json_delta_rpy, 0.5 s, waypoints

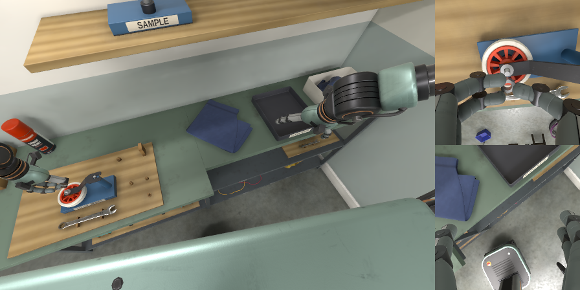R 418 -340 1127, 39 -12 -91, -43 -90 -7, 126, tips 0 -75 146, 12 74 147, -12 74 147. L 423 519 957, 0 0 -100, -1 -100 0, 7, tips 0 14 130, 12 -10 132, -12 -9 131. Base. Camera 121 -12 1574, 52 -9 -85, -17 -99 0

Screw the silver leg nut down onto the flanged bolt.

{"right": {"position": {"x": -0.4, "y": 0.7, "z": 0.4}}, "left": {"position": {"x": -0.5, "y": 0.0, "z": -19.1}, "rotation": {"roll": -0.2, "pitch": 0.0, "yaw": -0.1}, "grip": 0.00, "thumb": {"thumb_x": 0.0, "thumb_y": -4.0, "thumb_z": -2.0}, "index": {"index_x": 0.0, "index_y": 3.6, "index_z": -1.7}, "middle": {"middle_x": 0.0, "middle_y": 1.4, "middle_z": -0.8}}, "base": {"forward": 0.0, "left": 0.3, "turn_left": 0.0}}
